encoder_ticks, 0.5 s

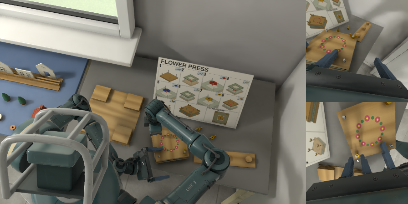R joints 80 15 -98 94 80 -80 -50, 413 -2 86, -1 -1 -100, -75 -66 1, 22. L joints 48 15 -110 116 -22 -70 -97, 318 -111 60, 68 -57 -46, -66 -75 -4, 110. Torso joints 390. Base. Camera 24 -275 1358, 35 25 -90, 59 -81 0
2958,2216,929,3119,2956,1133,1479,22,2595,2218,802,3369,1796,1246,940,110,390,0,0,2048

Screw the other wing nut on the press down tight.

2936,2212,917,3102,2935,1150,1484,9,2591,2224,805,3360,1816,1268,955,109,389,0,0,2048
